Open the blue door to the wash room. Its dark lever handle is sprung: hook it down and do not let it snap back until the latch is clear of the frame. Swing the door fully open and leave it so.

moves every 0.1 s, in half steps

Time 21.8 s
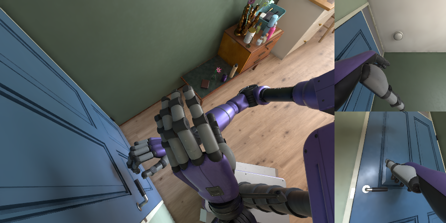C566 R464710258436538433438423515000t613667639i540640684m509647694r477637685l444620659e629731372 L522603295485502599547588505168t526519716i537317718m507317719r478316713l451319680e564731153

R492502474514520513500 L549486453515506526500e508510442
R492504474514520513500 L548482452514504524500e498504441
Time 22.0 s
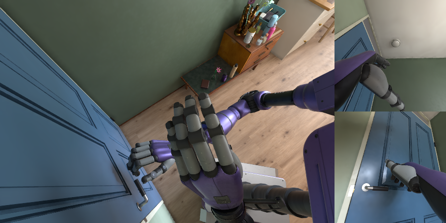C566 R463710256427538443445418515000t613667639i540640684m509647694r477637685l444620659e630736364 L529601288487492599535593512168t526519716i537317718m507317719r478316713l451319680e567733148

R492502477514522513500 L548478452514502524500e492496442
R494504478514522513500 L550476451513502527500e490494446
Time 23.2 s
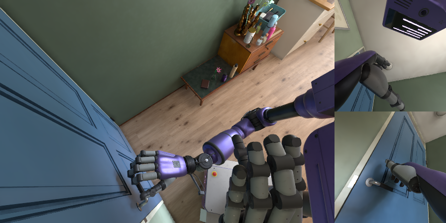C566 R459711250411534470461409513000t613667639i540640684m509647694r477637685l444620659e634744339 L548591267493472596500596528168t526519716i537317718m507317719r478316713l451319680e568733131

hold
hold
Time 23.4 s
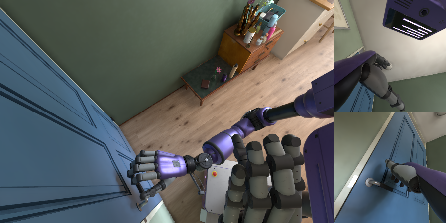C566 R459711250411534470461409513000t613667639i540640684m509647694r477637685l444620659e634744339 L548591267493472596500596528168t526519716i537317718m507317719r478316713l451319680e568733131

hold
R503498501 L507498500
R504498502
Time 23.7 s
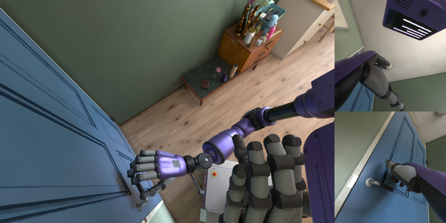C566 R459711250411534470461409513000t613667639i540640684m509647694r477637685l444620659e634744339 L548591267493472596500596529168t526519716i537317718m507317719r478316713l451319680e568733131

hold
hold
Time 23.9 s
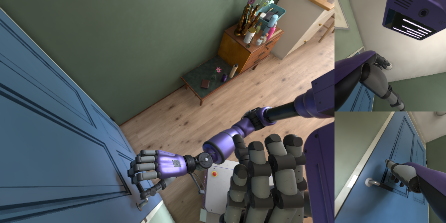C566 R459711251411534470461409513000t613667639i540640684m509647694r477637685l444620659e634744339 L548591267493472596500596528168t526519716i537317718m507317719r478316713l451319680e568733131

L503498501
hold
R495498491e468492500
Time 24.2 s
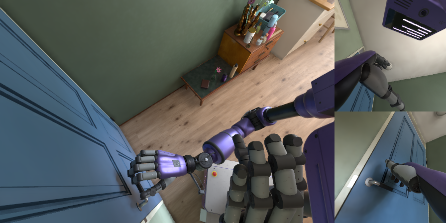C566 R459711250411534470461409513000t613667639i540640684m509647694r477637685l444620659e634744339 L548591267493472596500596528168t526519716i537317718m507317719r478316713l451319680e568733131

R480496477e442482508
R471502470e436480502
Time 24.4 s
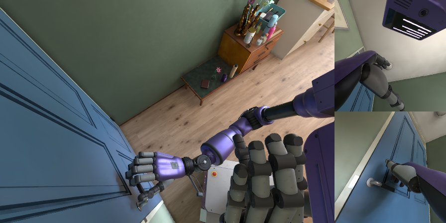C566 R456711247410533470462408513000t613667639i540640684m509647694r477637685l444620659e630743340 L548591267493472596500596528168t526519716i537317718m507317719r478316713l451319680e568733131

R476514470
R489528476
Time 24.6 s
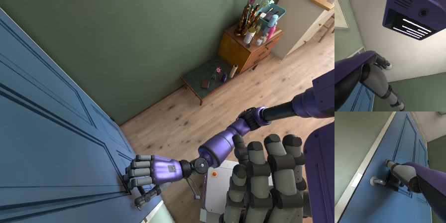C566 R453714244411533470462409513000t613667639i540640684m509647694r477637685l444620659e625742339 L548591267493472596500596529168t526519716i537317718m507317719r478316713l451319680e568733131

R500534484500498500500
R506538490
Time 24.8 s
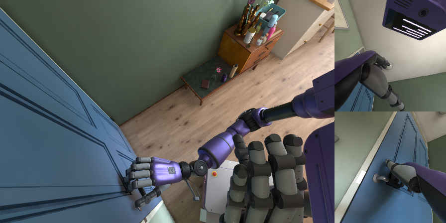C566 R453718243411533470462409513000t613667639i540640684m509647694r477637685l444620659e625742338 L548591267493472596500596528168t526519716i537317718m507317719r478316713l451319680e568733131

R508538493500498500500
R508536491
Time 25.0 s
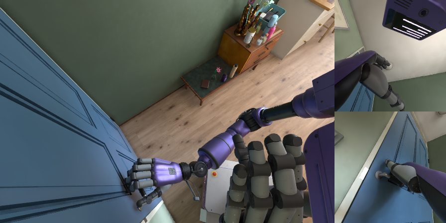C566 R454722242411533469462408513000t613667639i540640684m509647694r477637685l444620659e626742338 L548591267493472596500596528168t526519716i537317718m507317719r478316713l451319680e568733131

R508536491
R505532493
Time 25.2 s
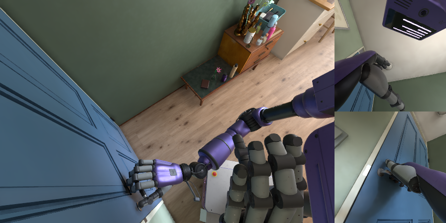C566 R454726241411532469462408513000t613667639i540640684m509647694r477637685l444620659e626742338 L548591267493472596500596528168t526519716i537317718m507317719r478316713l451319680e568733131

R505526493
R504514495
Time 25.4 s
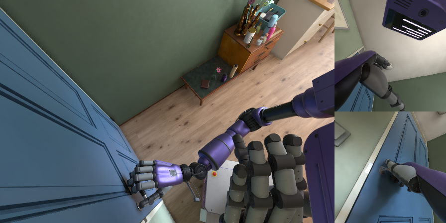C566 R455729241411532469462408513000t613667639i540640684m509647694r477637685l444620659e626742338 L548591267493472596500596528168t526519716i537317718m507317719r478316713l451319680e568733131

R503506498
hold
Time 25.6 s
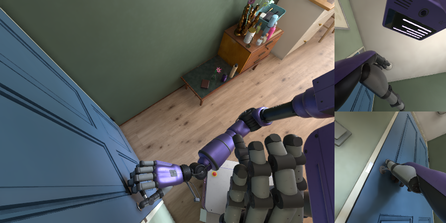C566 R455729241411533469462408513000t613667639i540640684m509647694r477637685l444620659e626742338 L548591267493472596500596528168t526519716i537317718m507317719r478316713l451319680e568733131

hold
hold
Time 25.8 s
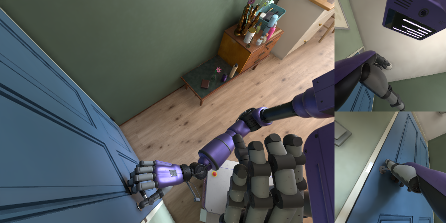C566 R455729241411533469462409513000t613667639i540640684m509647694r477637685l444620659e626742338 L548591267493472596500596528168t526519716i537317718m507317719r478316713l451319680e568733131

R506502494492500493500
R511508487483500487500t499501500
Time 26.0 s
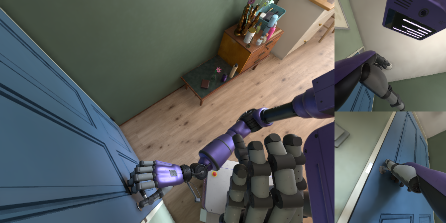C566 R455730240412535467458411517000t613667639i540640684m509648694r477637685l444620659e627743337 L548591267493472596500596528168t526519716i537317718m507317719r478316713l451319680e568733131

R515510482477500483500
R518514478474502483500
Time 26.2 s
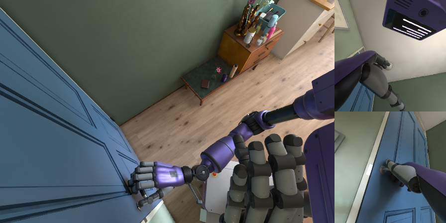C566 R457732237415538463452416525000t612668639i540640684m509648694r477637685l444620659e630744333 L548591267493472596500596529168t526519716i537317718m507317719r478316713l451319680e568733131

R518510478471502482500
R519510477471502482500
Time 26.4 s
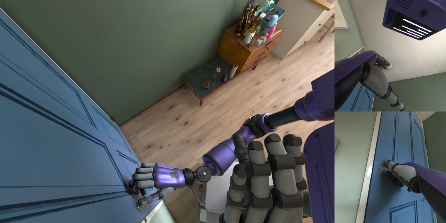C566 R458733235418540459446423534000t612668639i540640684m509648694r477637685l444620659e633746328 L548591267493472596500596529168t526519716i537317718m507317719r478316713l451319680e568733131

R519508477471502482500t500499500m499498500
R521508476473502481500e502504464
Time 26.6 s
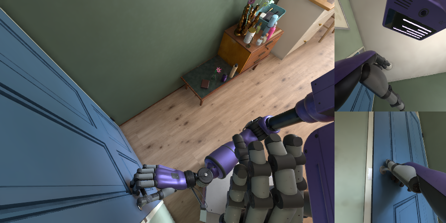C566 R461734232421541454440432542000t612668639i540640684m508648694r477637685l444620659e636747324 L548591267493472596500596529168t526519716i537317718m507317719r478316713l451319680e568733131

R519504477477502483500e496502470
R518502483480502486500t501500501e497500474
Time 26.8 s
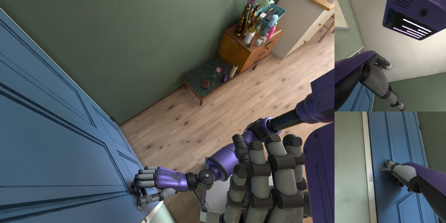C566 R462735229424542451436440548000t612667639i540640684m508648695r477637685l444620659e637747321 L548591267493472596500596529168t526519716i537317718m507317719r478316713l451319680e568733131

R522500494488500491500e500500493
R528500509494498497500e505500516
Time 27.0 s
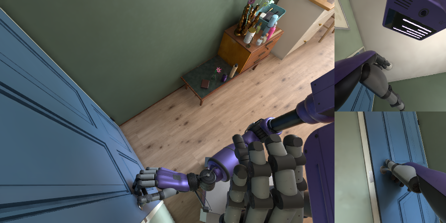C566 R465735229426543448433445550000t614667640i540640684m508648695r477637685l444620659e638748321 L548591267493471596500596529168t526519716i537317718m507317719r478316713l451319680e568733131

R541498527498496501500m500497499e517502541
R556498542499494503500e530500564
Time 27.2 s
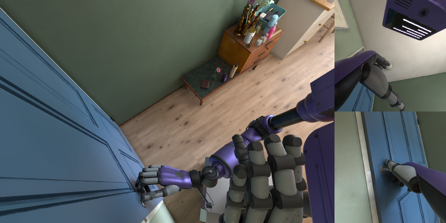C566 R468735231427543447433445549000t613668640i540640684m508648695r477637685l444620659e641748326 L548591267493472596500596529168t526519716i537317718m507317719r478316713l451319680e568733131

R570498557499490503500t500499500m500497499
R577500566499488503500
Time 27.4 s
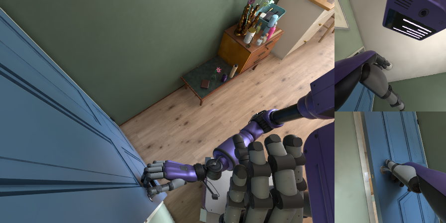C566 R477735239429543443430445546000t613667640i540640684m508647694r477637685l444620659e646747336 L548591267493471596500596529168t526519716i537317718m507317719r478316713l451319680e568733131

R577500574502488503500t500499500e552482606
R574500577504486507500m500498500e550474607
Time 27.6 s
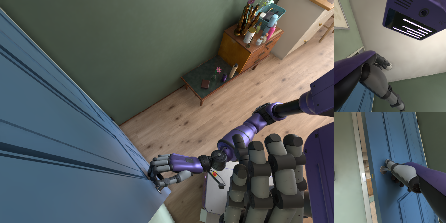C566 R484735245431543441429444543000t613667639i540640684m508647694r477637685l444620659e653745348 L548591267493472596500596529168t526519716i537317718m507317719r478316713l451319680e568733131

R567498581509486511500e553468604
R561500587514484513500
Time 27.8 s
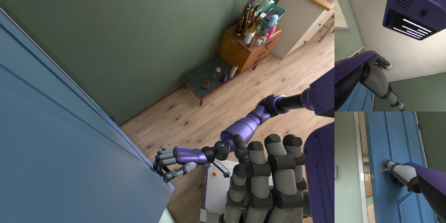C566 R493734256433542439429439535000t613667639i540640683m508646694r477637685l444620659e660742360 L548591267493472596500596529168t526519716i537317718m507317719r478316713l451319680e568733131

R555500591518484515500m500499500
R549496594522484518500e562470559
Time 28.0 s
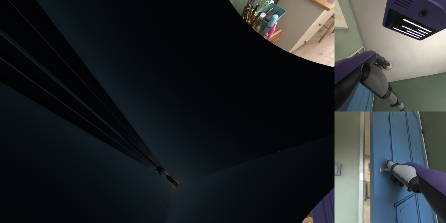C566 R499734266435543438431432525000t613667639i540640683m509646694r477637685l444620659e668737370 L548591267493472596500596529168t526519716i537317718m507317719r478316713l451319680e568733131

R546494596523484519500t499501500m500500501e566480531
R543494595523484517500e574498488
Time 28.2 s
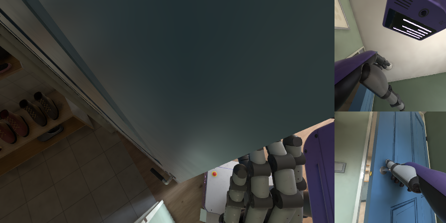C566 R504733276435544438436425513000t613667640i540640683m509646695r477637685l444620659e677734375 L548591267493472596500596529168t526519716i537317718m507317719r478316713l451319680e568733131

R541498596525486516500e571512455
R541498599523488517500m500501500e553512456
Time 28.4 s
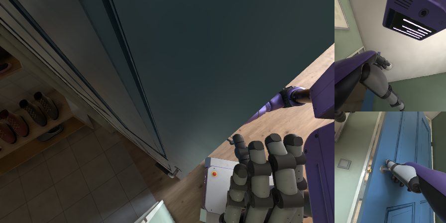C566 R507733284437547438438421504000t612668639i540640683m509646695r477637685l444620659e687735371 L548591267493471596500596529168t526519716i537317718m507317719r478316713l451319680e568733131

R539490604520488519500t501500500e534502478
R537490605518488515500e515494503
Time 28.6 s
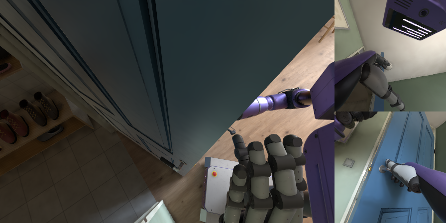C566 R513731298436547439447416491000t613668640i540640683m509647695r477637685l444620659e693735368 L548591267493472596500596528168t526519716i537317718m507317719r478316713l451319680e568733131

R536494599515488510500m500500499e501488522
R538496598513488506500e494482538
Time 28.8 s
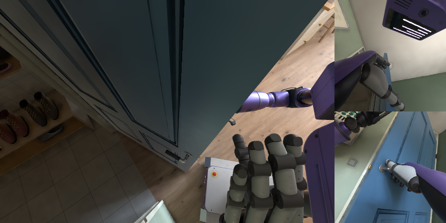C566 R517730309437548439452414483000t613668640i540640683m509647694r477637685l444620659e697733368 L548591267493472596500596528168t526519716i537317718m507317719r478316713l451319680e568733131

R538496598506486503500m499500499
R539500600502484499500
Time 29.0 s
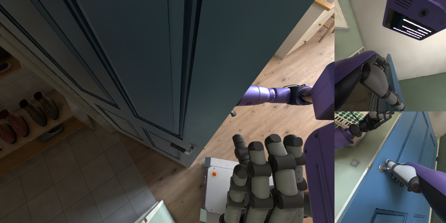C566 R522730320439548437455413479000t613668640i540640683m508648694r477637685l444620659e699731371 L548591267493472596500596528168t526519716i537317718m507317719r478316713l451319680e568733131

R537502601496484498500e472480551
R535502602495484499500m500499500e464486546
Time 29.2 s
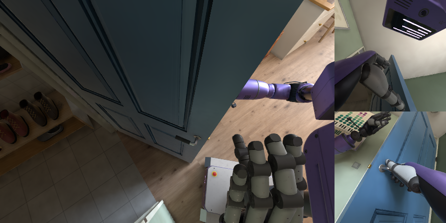C566 R526730331442546433457413478000t613668640i540640683m508648694r477637685l444620659e699729375 L548591267493472596500596528168t526519716i537317718m507317719r478316713l451319680e568733131

R533500601490482499500e453486547
R530500600490482499500e444484551
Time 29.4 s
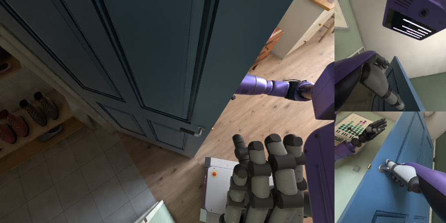C566 R530729342445542428460411479000t613668640i540640683m508647694r477637685l444620659e697728378 L548591267493472596500596528168t526519716i537317718m507317719r478316713l451319680e567733131

R525502596490482499500e438484552
R521502589492482498500m500499501e434484554
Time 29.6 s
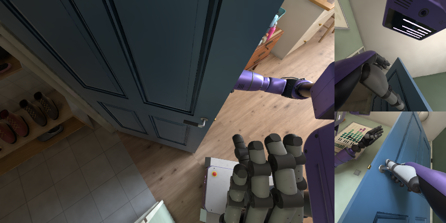C566 R533729350448538424462410480000t613668639i540640683m508647694r477637685l444620659e694727381 L548591267493472596500596528168t526519716i537317718m507317719r478316713l451319680e568733131

R516500581494484497500t499500500e434482554
R512498574495486496500e437480550
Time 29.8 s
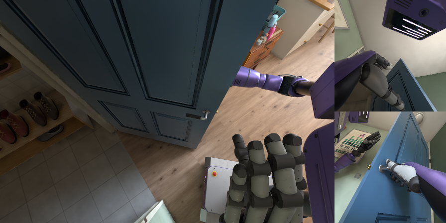C566 R535729359452535420464408482000t613668639i540640683m508647695r477637685l444620659e689726385 L548591267493472596500596528168t526519716i537317718m507317719r478316713l451319680e567733131

R512498565497488495500t499499501e439478547
R510500557500490496500m500501500e442478543
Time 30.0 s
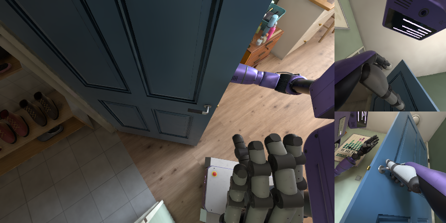C566 R537729368456532416465408483000t612668639i540640683m508646695r477637685l444620659e685724388 L548591267493472596500596528168t526519716i537317718m507317719r478316713l451319680e567733131

R507500549502490496500e446480538
R506500543502492496500
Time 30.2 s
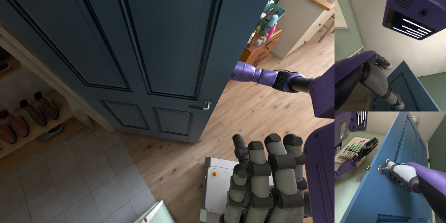C566 R538729373459532415466408483000t612667639i540640683m508647695r477637685l444620659e681722392 L548591267493472596500596528168t526519716i537317718m507317719r478316713l451319680e568733131

R505500532502494496500
R503500526t500500501
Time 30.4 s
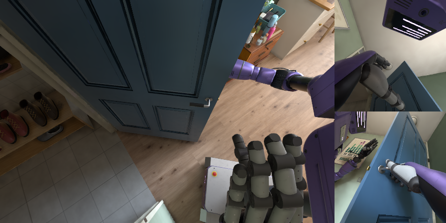C566 R538729376460531414465408482000t613667639i540640683m508647695r477637685l444620659e678721394 L548591267493472596500596528168t526519716i537317718m507317719r478316713l451319680e568733131

R504500519503496498500
R503500512
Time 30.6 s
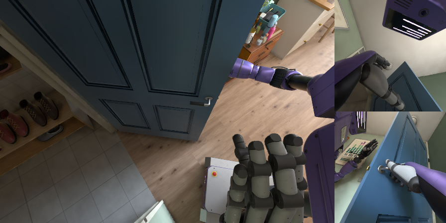C566 R538729378461532413466408482000t613667640i540640683m508647695r477637685l444620659e677720395 L548591267493472596500596528168t526519716i537317718m507317719r478316713l451319680e568733131

R501500506
hold
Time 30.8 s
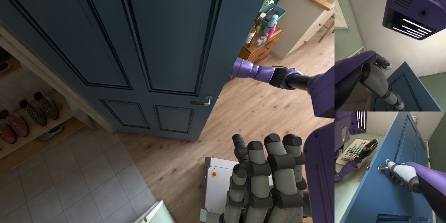C566 R538729379462532413465408481000t613667640i540640683m508647695r477637685l444620659e676719396 L548591267493472596500596528168t526519716i537317718m507317719r478316713l451319680e568733131

Rt499500500
hold
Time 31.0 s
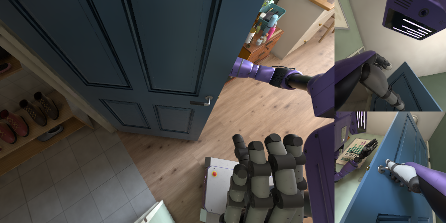C566 R538729379462533413465408481000t612667640i540640683m508647695r477637685l444620659e676719396 L548591267493472596500596528168t526519716i537317718m507317719r478316713l451319680e568733131

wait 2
R504500500
hold
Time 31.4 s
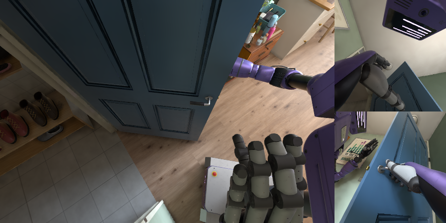C566 R538729379462533414465408480000t612667640i540640683m508648695r477637685l444620659e676719397 L548591267493472596500596528168t526519716i537317718m507317719r478316713l451319680e568733131

hold
Rt501500500m500499499
R502500499500500500500
hold
R500488500
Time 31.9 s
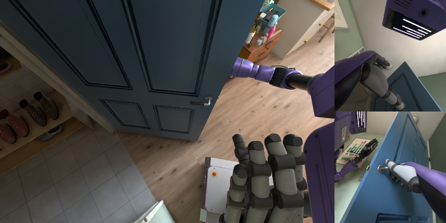C566 R538729379462533414465409480000t613667640i540640683m508647694r477637685l444620659e676719397 L548591267493472596500596528168t526519716i537317718m507317719r478316713l451319680e568733131

R496470500
R491454501
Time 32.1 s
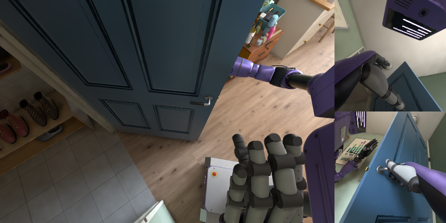C566 R538727379462533413465409481000t613667640i540640683m508647694r477637685l444620659e676718397 L548591268493472596500596528168t526519716i537317718m507317719r478316713l451319680e568733131

R491446501
R497452502501502502500e480496505
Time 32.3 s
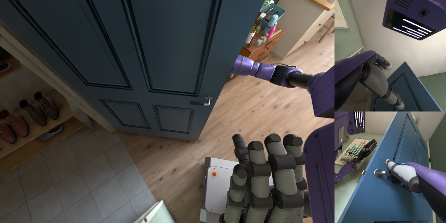C566 R536721379463534414464409480000t613667640i540640683m508647694r477637685l444620659e676717399 L548591267493471596500596529168t526519716i537317718m507317719r478316713l451319680e568733131

R508466507500504504500m500500501e489504497
R527478507498508508500
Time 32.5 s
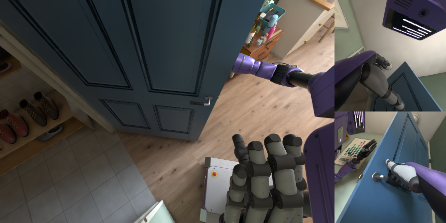C566 R536717380462534414465409479000t613667640i540640683m508647694r477637685l444620659e678716400 L548591267493471596500596529168t526519716i537317718m507317719r478316713l451319680e568733131

R552490510498512513500
R573492511498516517500
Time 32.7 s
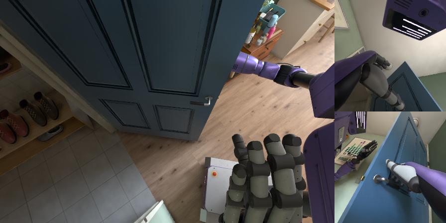C566 R541716381456534416467408480000t613667640i540640683m508647695r477637685l444620659e685717398 L548591267493471596500596529168t526519716i537317718m507317719r478316713l451319680e568733131

R591492510499518522500e564526447
R599492503501518525500e565532433
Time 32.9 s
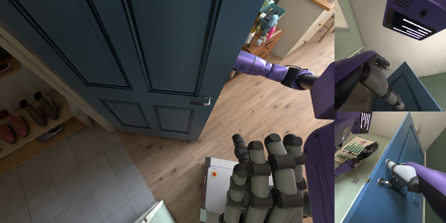C566 R550715383447531421473406481000t613667640i540640683m508647695r477637685l444620659e696718392 L548591267493471596500596529168t526519716i537317718m507317719r478316713l451319680e568733131

R601492495500516528500e559534427
R599492484501514530500e548534424
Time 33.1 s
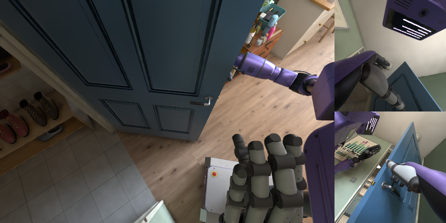C566 R560713383438528427480404481000t613667640i540640683m508647695r477637685l444620659e707721382 L548591267493471596500596529168t526519716i537317718m507317719r478316713l451319680e568733131

R591492473504512530500e538532421
R579492457506510531500e526532421
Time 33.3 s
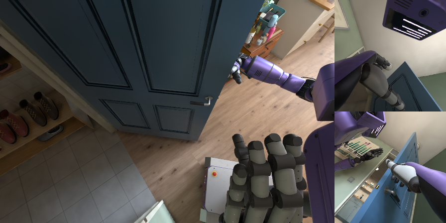C566 R569712381429523433489403478000t613667640i540640683m508647695r477637685l444620659e715724371 L548591268493471596500596529168t526519716i537317718m507317719r478316713l451319680e568733131

R567494441509508532500e518532418
R554496425511508531500e509532416
